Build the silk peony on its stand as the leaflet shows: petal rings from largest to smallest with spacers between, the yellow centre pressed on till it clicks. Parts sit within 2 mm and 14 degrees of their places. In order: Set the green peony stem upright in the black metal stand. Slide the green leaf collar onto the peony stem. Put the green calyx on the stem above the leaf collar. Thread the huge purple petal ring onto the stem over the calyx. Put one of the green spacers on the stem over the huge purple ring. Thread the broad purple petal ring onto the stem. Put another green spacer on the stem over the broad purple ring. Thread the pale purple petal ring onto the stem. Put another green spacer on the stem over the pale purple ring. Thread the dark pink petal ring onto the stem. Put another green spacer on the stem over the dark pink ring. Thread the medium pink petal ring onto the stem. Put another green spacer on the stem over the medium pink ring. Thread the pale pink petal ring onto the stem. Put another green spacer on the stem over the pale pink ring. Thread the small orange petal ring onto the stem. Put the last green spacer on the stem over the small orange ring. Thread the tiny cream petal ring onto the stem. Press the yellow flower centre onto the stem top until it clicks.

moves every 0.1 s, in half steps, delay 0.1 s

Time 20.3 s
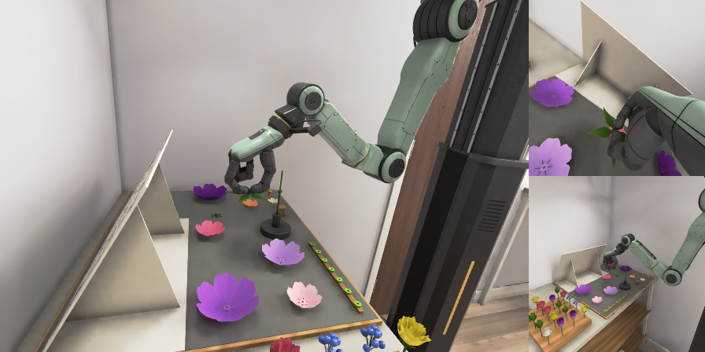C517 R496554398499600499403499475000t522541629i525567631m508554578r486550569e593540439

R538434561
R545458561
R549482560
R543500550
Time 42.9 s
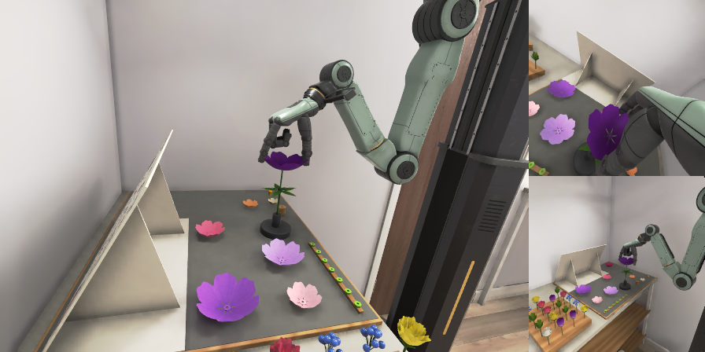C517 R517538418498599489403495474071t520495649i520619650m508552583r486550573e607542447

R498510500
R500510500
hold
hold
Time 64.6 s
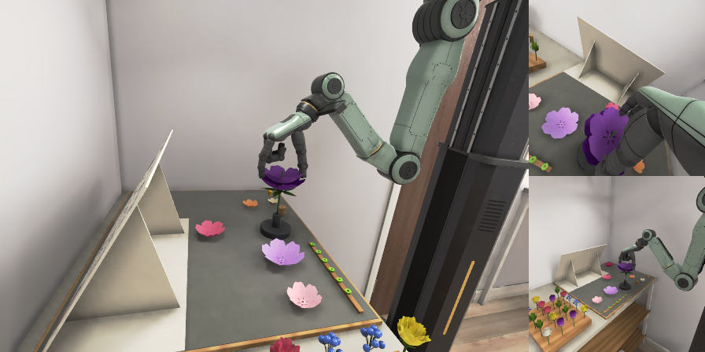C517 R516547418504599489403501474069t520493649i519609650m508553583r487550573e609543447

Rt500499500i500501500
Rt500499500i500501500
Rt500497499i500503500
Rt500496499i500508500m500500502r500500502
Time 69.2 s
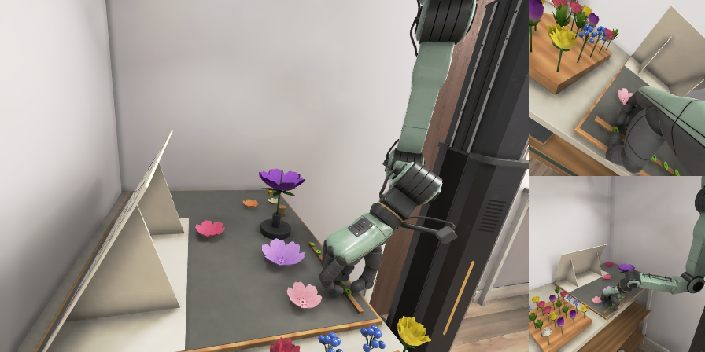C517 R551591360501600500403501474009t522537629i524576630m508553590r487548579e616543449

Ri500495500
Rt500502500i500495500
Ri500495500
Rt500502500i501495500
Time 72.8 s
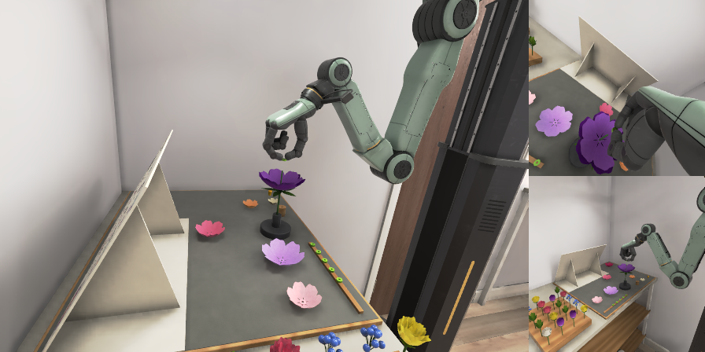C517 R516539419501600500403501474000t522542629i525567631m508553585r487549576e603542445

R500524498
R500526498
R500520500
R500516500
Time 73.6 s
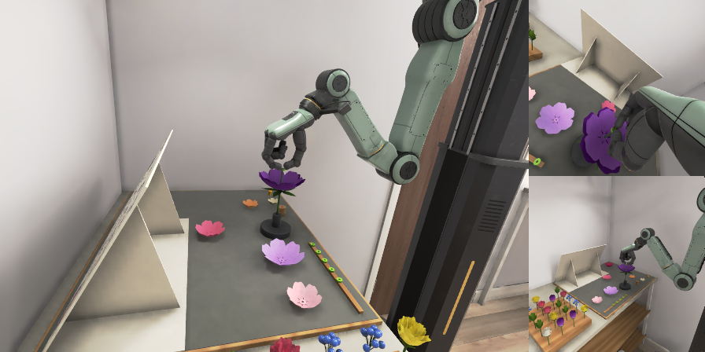C517 R516546419501600500403501474000t522542629i525567631m508553585r487549576e608542447

R500506500
hold
hold
hold
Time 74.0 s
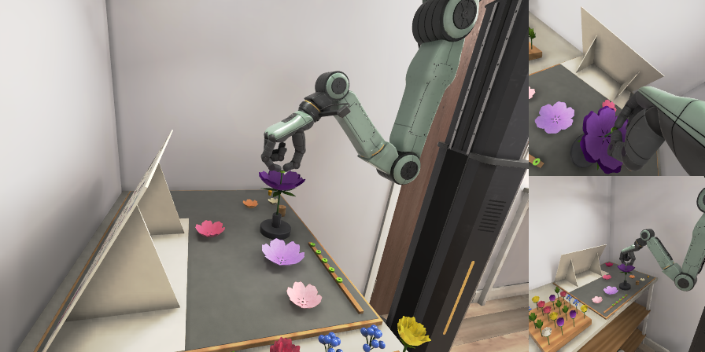C517 R516547419501600500403501474000t522542629i525567631m508553585r487549576e609542447

R500516502
R500530502
R501530502
R501522502i500499500
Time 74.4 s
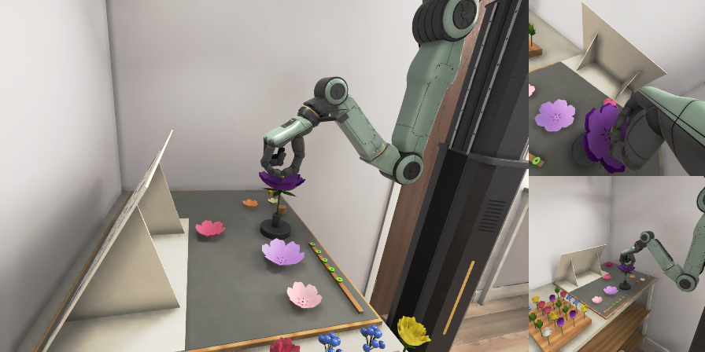C517 R516551419501600500403501474000t522542629i525567631m508553585r487549576e611543447

R501514502t500501500
Rt500499500i500501500
hold
Rt500498500i500502500
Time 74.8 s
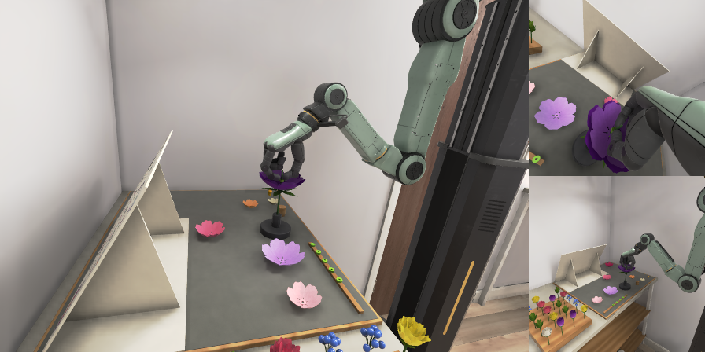C517 R516554419501600500403501474000t522542629i525567631m508553585r487549576e614543448

Rt500497500i499505500m500500502r500500502
Rt500498500m500500503r500500503
Rt500500499
R500498500m500500502r500500502
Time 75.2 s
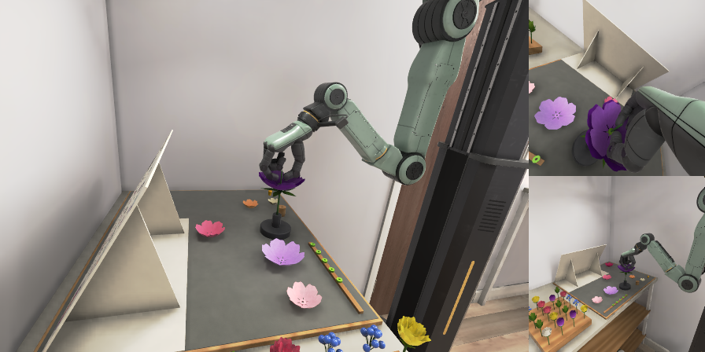C517 R516554419501600500403501474004t522539629i524572631m508553587r487549578e614543448

R500484500m500500502
R498468500t500499500i500501500
R498454500t500496500i499505499
R501448496t500492500i499508499
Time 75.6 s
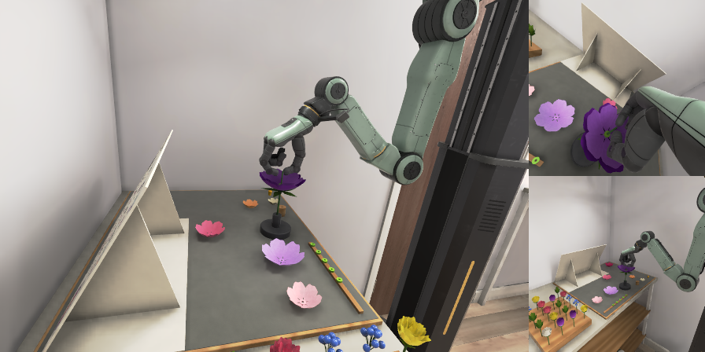C517 R516549419500600500403500475004t522540628i524573631m508552589r487549579e612543447

R502454484t501490500i499510500
R506470468t501489500i499511500
R509492447t500489502i499511501
R511510431t496489508i497511507
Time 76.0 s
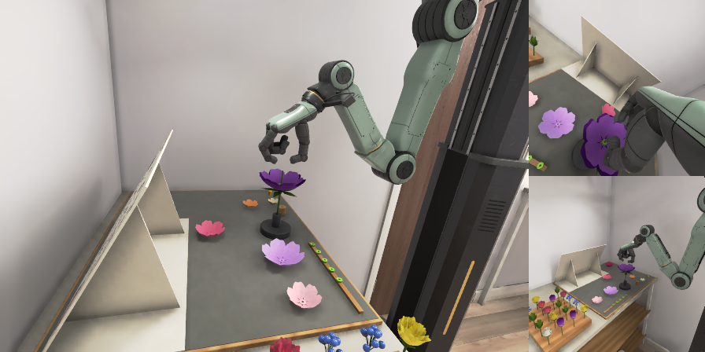C517 R517541414500600500403500475022t523528628i523585630m508553590r487549579e604542445

R509528422t495489513i497511512
R508544418t498489515i498510516
R506556419t500490512i499508512
R502562426t503490507i500509507
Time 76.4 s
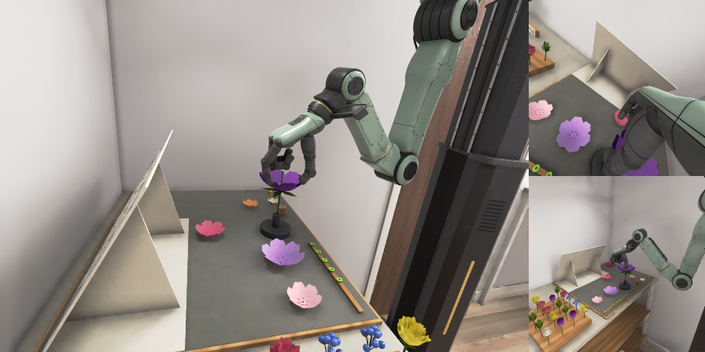C517 R519548397501600501403501475044t519513644i519600646m508553590r487549579e605542443

R502572443t502491503i500510502
R502580459t503489501i501511500
R502582476t502489500i500511500
R502578484t498489500i500509500
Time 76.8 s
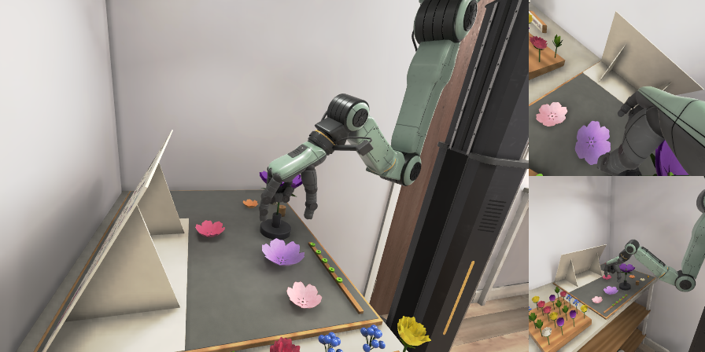C517 R519564385501600501403501474063t522501649i520613650m508553590r487549579e608542443

R500564492
R500546498i500501500
R500524502t499500500
hold
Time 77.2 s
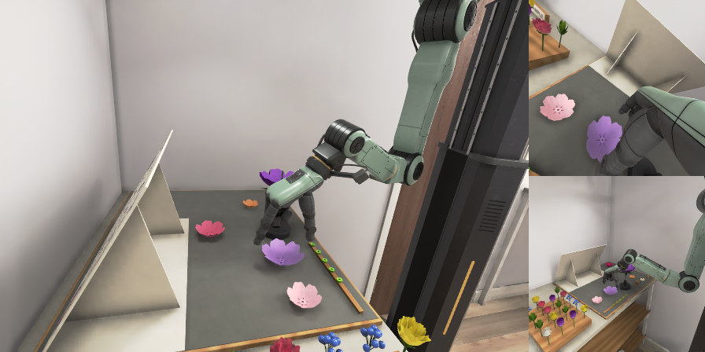C517 R519576384501600500403501474075t520492649i519620650m508553590r487549579e612543446

hold
hold
R502520500500498500500
R501540502
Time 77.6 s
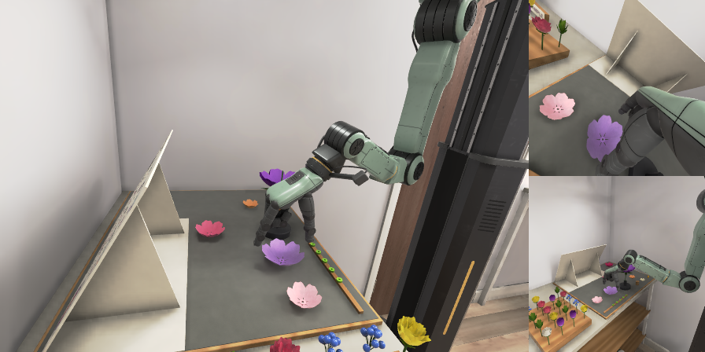C517 R519577384500600500403500474074t519493649i519620650m508553590r487549579e612543446

R500542502
R500532500
R500518500
hold
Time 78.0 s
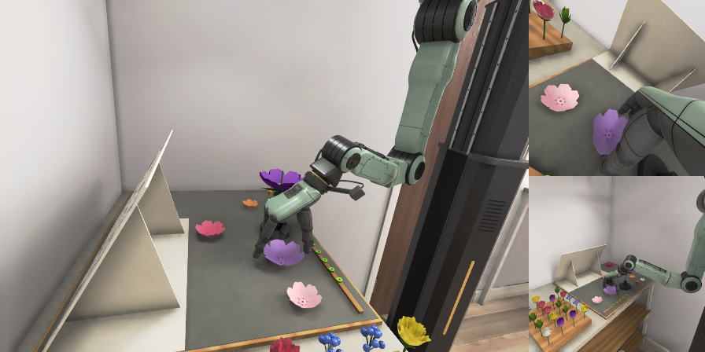C517 R519585384501600500404501474075t519493649i519620650m508553590r487549579e614543447

hold
Rt500502500i500498500
Rt500505500i500495500
Rt500508500i500492500
Rt500510500i500490500
Rt500511500i500490500
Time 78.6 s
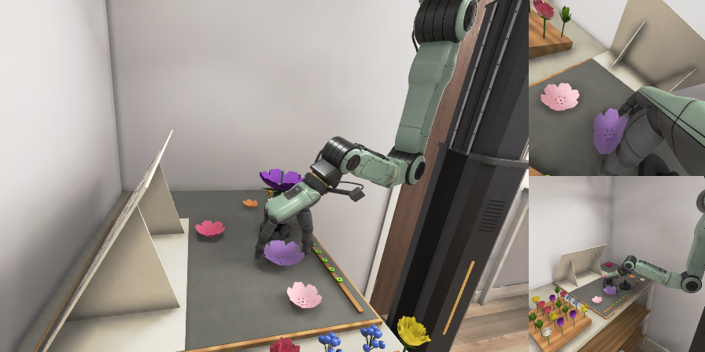C517 R519585384501600500404501474067t520498649i519614650m508553590r487549579e614543448

Rt500510499i500490498
Rt500506499i500496499
Rt500502501i500498501m500500498r500500499
Rt500502501m500500496r500500497
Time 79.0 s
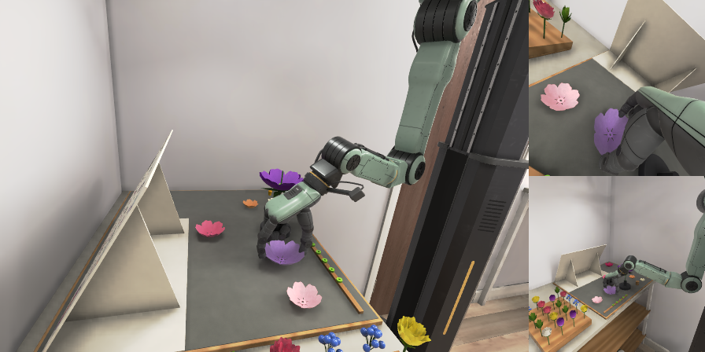C517 R519585384501600500404501474056t520505648i519607649m508553590r487549579e614543448

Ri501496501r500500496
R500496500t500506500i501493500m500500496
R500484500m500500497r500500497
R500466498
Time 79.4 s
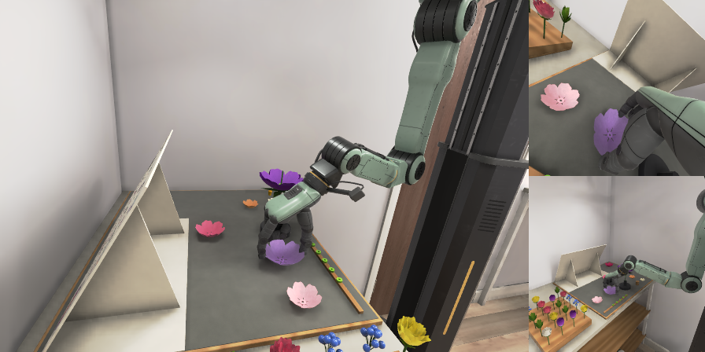C517 R519585384501600500404501474057t520504649i520607650m508553585r487549576e614543448

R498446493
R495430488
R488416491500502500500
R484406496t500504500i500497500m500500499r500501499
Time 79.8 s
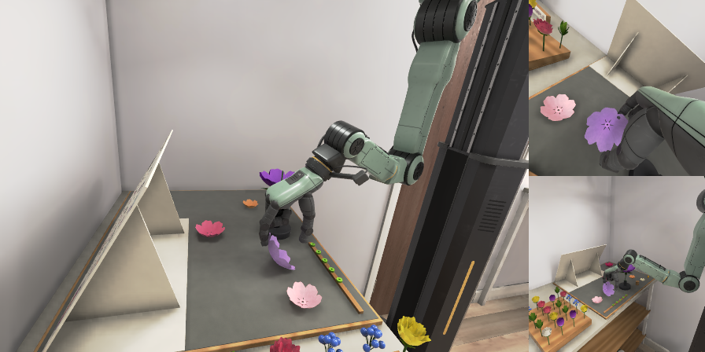C517 R519574383500600500404500474049t520509649i520602650m508553583r487549574e611543445

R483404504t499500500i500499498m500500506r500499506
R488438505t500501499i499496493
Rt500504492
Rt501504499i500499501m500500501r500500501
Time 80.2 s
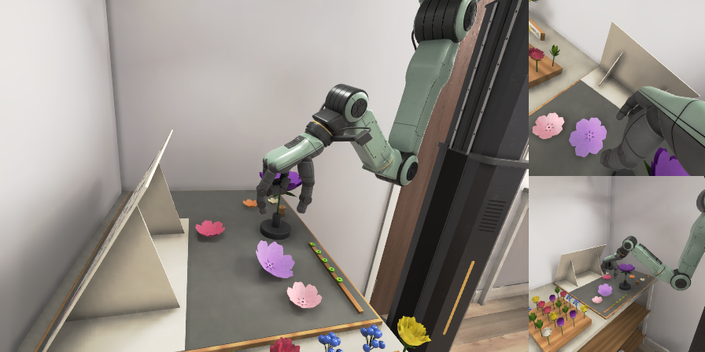C517 R516556383500600500403500474046t519511649i520598647m508552588r487548578e603542440

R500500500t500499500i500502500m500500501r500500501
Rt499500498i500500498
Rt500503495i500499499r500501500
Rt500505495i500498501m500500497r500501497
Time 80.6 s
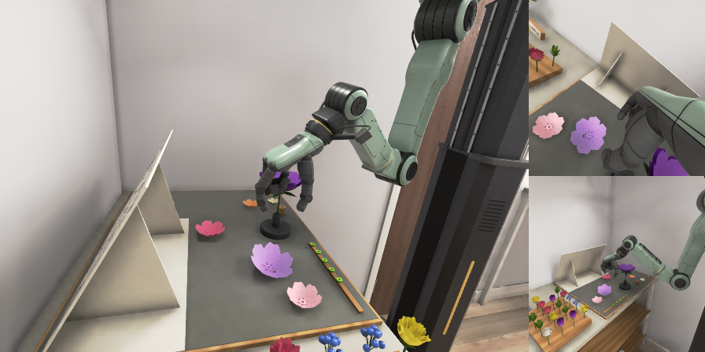C517 R516556383500600500403500474043t520513646i520597645m508552590r487548580e603542439

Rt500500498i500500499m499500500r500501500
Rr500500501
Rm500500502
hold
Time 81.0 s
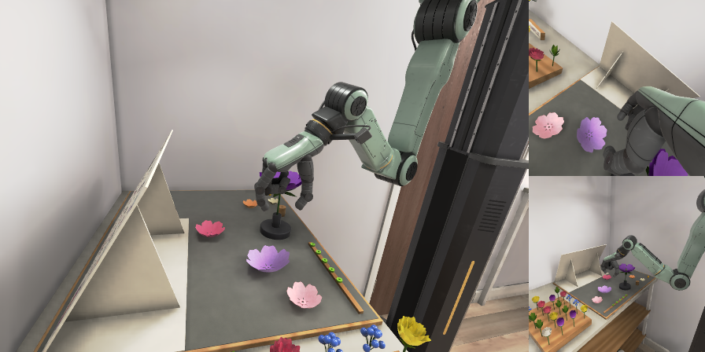C517 R516556383500600500403500474040t520516642i520596643m507552589r487549579e603542439

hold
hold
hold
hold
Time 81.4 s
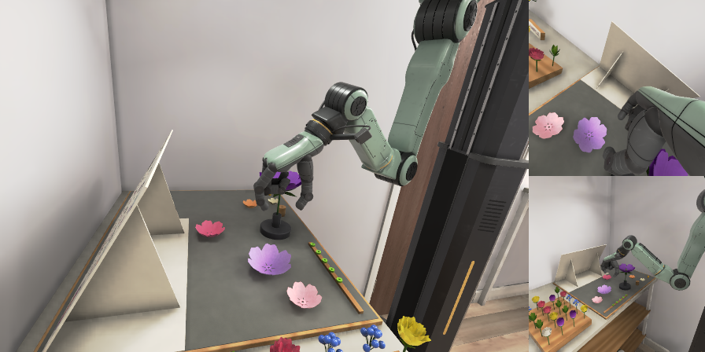C517 R515556383500600500403500474041t520515642i519597643m508552590r487549580e603542439

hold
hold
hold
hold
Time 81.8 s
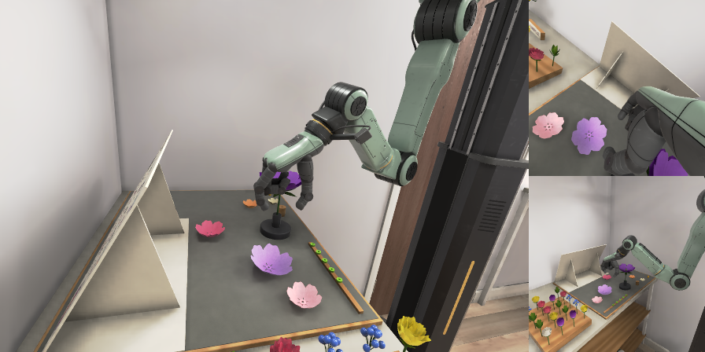C517 R516556383500600500403500474041t520515642i519597643m508552590r487549580e603542439

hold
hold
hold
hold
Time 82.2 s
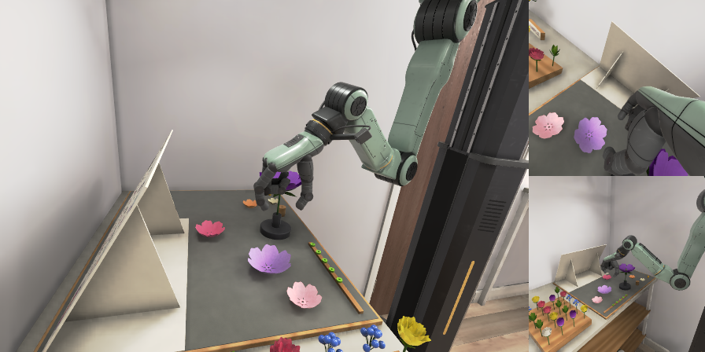C517 R516556383500600500403500474041t520515642i519597643m508552590r487549580e603542439

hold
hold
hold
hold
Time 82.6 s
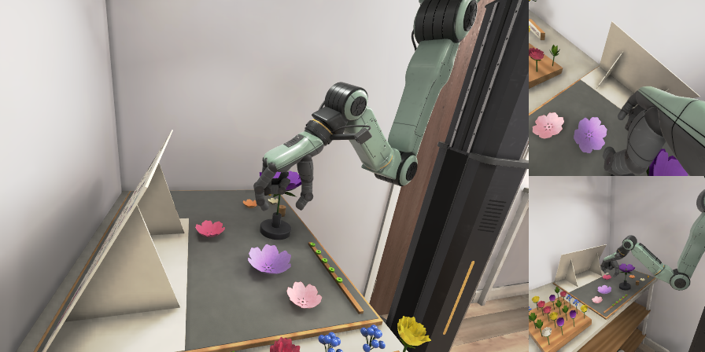C517 R516556383500600500403500474041t520515642i519597643m508552590r487549580e603542439

hold
R497512495500506500500t500498503i500502504
R492526490500516500500t500496506i500505507
R490542483500524500500t496492506
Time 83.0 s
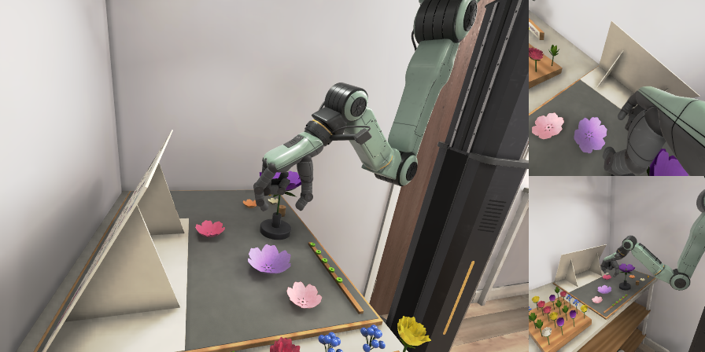C517 R515557382500600500403500476042t520515642i519598644m508552590r487549580e603542439

R487552478500528500500t499490504i500510503
R485558478500530500500t499490502i500511501
R486556480500530500500t502489500i500513500
R491550485500520502500t502489500i500511500
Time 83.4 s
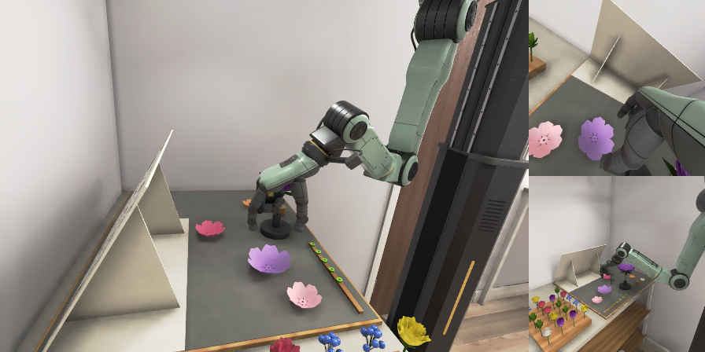C517 R512568378501600500400501497058t518504649i519609650m508552590r487549580e602541437

R496542493500510502500
R500524498500504500500
R500506500t500499500
hold
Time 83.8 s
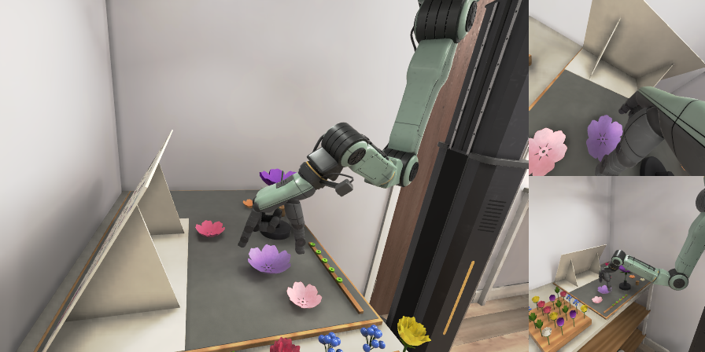C517 R511576376501600500400501507075t520493649i519620650m508552590r487549580e602541436

hold
R500520500
R500540500500498500500
R501542502
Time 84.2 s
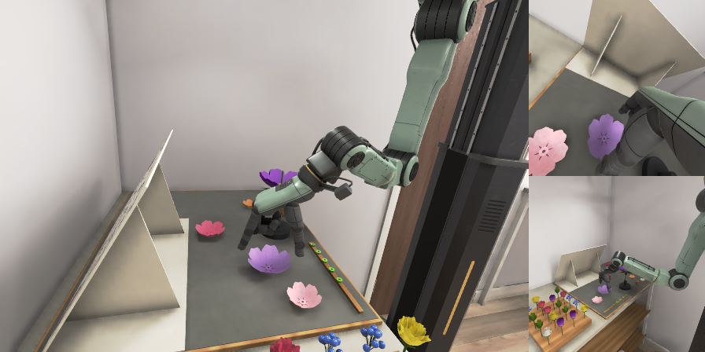C517 R511579376501600500400501507075t520493649i519620650m508552590r487549580e602541436

R500532500
R500518500
hold
hold
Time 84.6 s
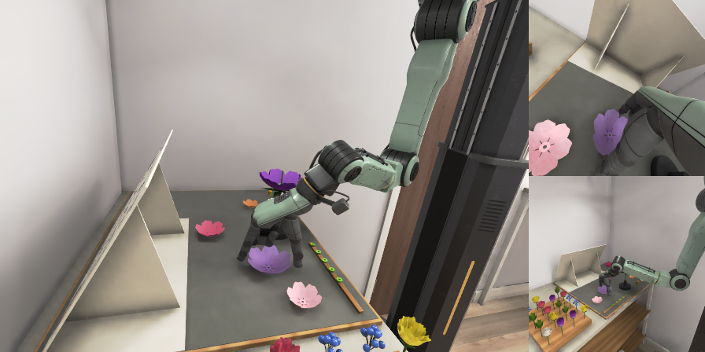C517 R511585376501600500400501506075t520493649i519620650m508552590r487549580e603541437

Rt500502500
Rt500505500i500496500
Rt500508500i500493500
Rt500510500i500491500
Rt500511500i500491500
Rt500510499i500490500
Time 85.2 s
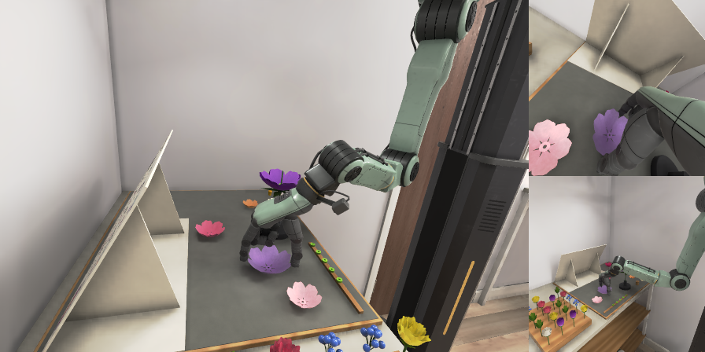C517 R511585376501600500400501506063t520501649i519613650m508552590r487549580e603541437

Rt500507498i500497499
Rt500502500i501498500m500500498r500500498
Rm500499496r500500496
hold
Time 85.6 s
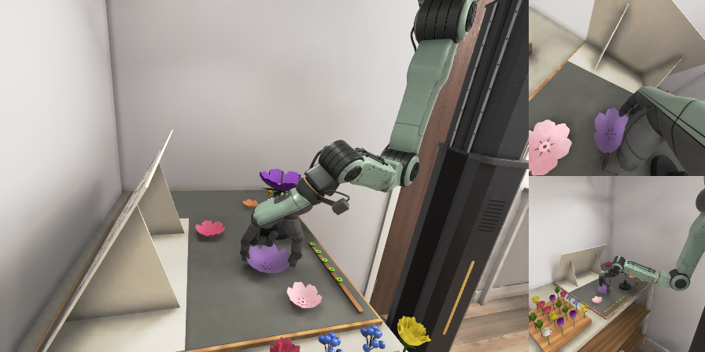C517 R511585376501600500400501506057t520506648i519610649m508552590r487549580e603541437

R500498500t500507501i500492501m500500496r500500496
R500482500
R500464502
R494440507500496500500m500500498r500501499
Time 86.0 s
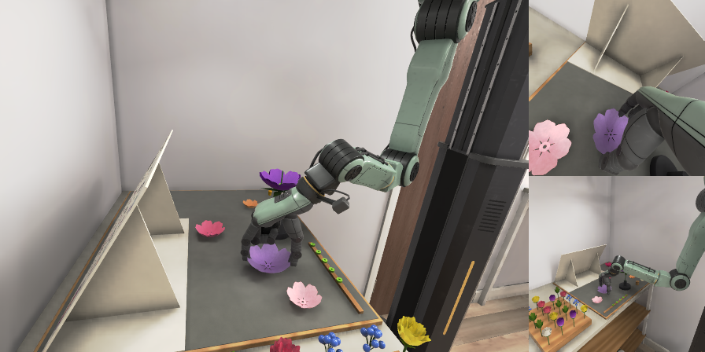C517 R511584376501600500400501506057t520505649i520609650m508552585r487549575e603541437

R486422513500492500500
R481408520500490500500
R477402527500488500500
R478402532500486500500
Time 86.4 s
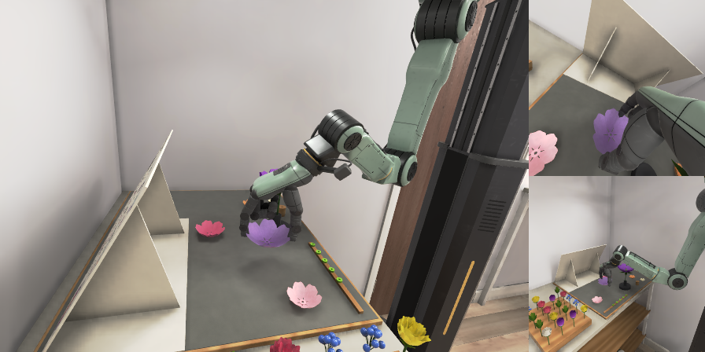C517 R509567379500600500400500501057t520505649i520609650m508552583r487550574e600541435

R477404535500484500500
R483416543502486499500
R488428555502488499500
R496448573500486500500
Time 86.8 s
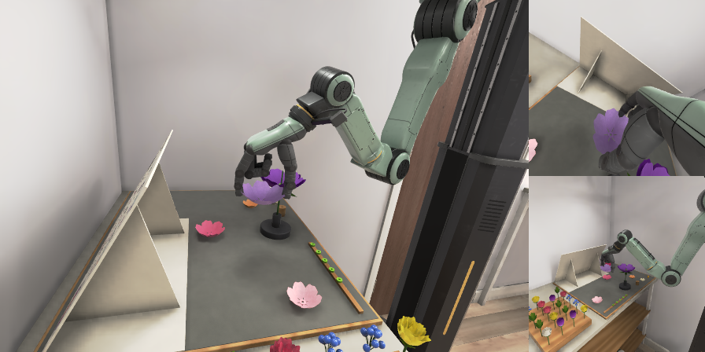C517 R504547387500600500400500490057t520505649i520609650m508552583r487550574e592539433

R502464589500486500500
R507474595500486498500
R509480587500488498500
R507486570502492500500
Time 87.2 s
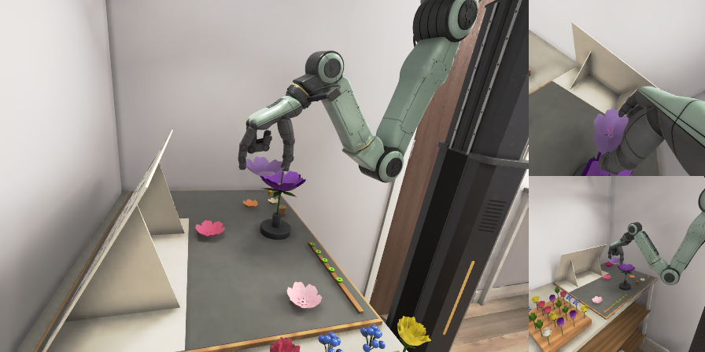C517 R504538405500600499402500479057t520505649i520609650m508552583r487550574e591539439

R504492549502494500500
R502496523
R500498506
hold
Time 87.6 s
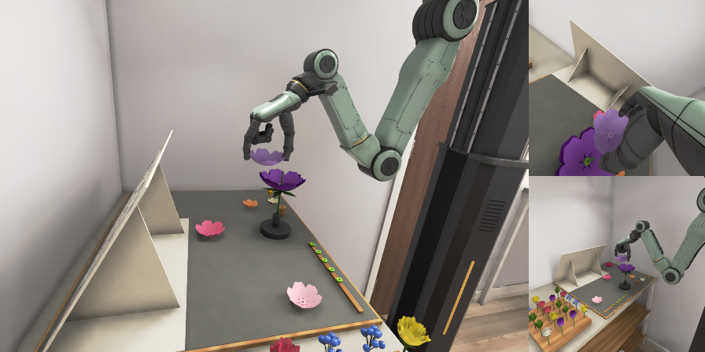C517 R505535416500600500403500474057t520505649i520609650m508552583r487550574e592540443

hold
R516502504491500496500
R533504506483500494500
R544504507486500497500
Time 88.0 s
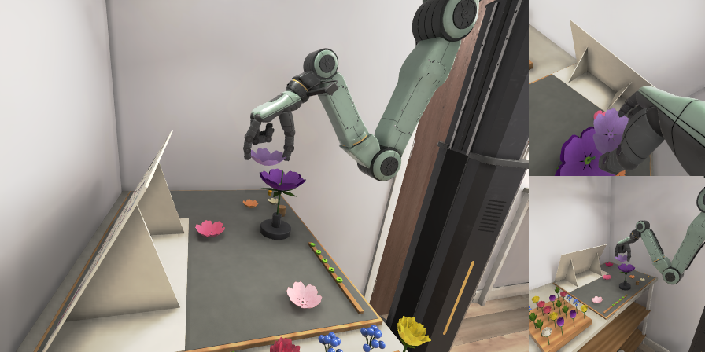C517 R507535416501600497403501474057t520505649i520609650m508552583r487550574e592540443

R546502505
R536502503
R525504500
R512504501500500498500
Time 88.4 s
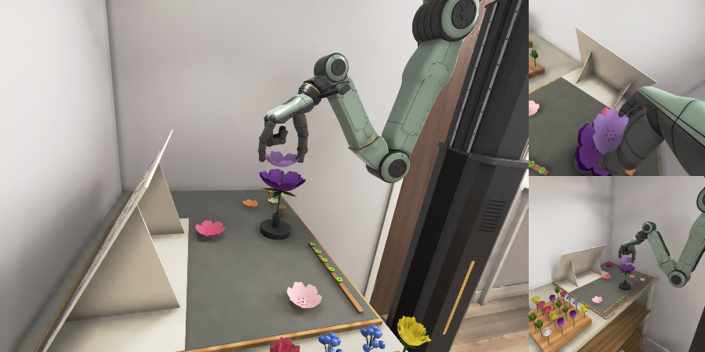C517 R516536417502600491403500474057t520505649i520609650m508552583r487550574e600542446

R504504501t502507500i500494500
R500506500
R500506500
R500506500
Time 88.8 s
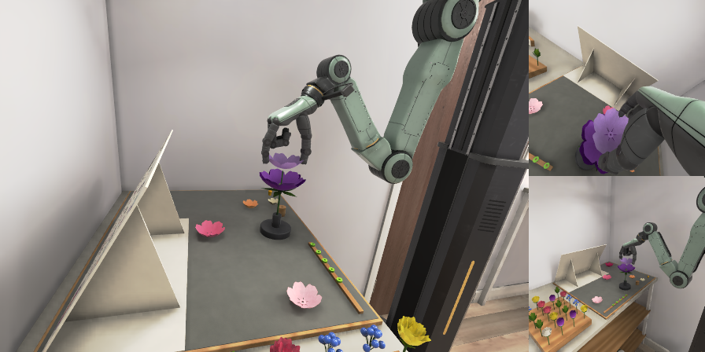C517 R517537418503600492403501474057t521505649i519609650m508552583r487550574e602542446

R500506500t499507500
R500506502
R498508501
R498510500
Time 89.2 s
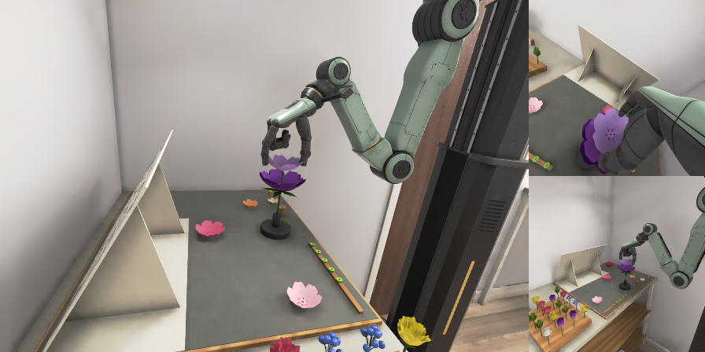C517 R517538418503600492403501474056t521505648i519609650m508552583r487550574e603542446

R500508500
R500504500
R500502500
hold
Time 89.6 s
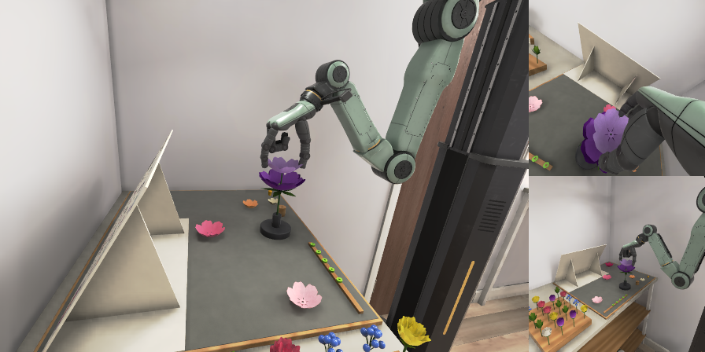C517 R517540418503600492403501474056t520505648i519609649m508552583r487550574e605542446

hold
R500502500
R500504500
R500504500
R500504500
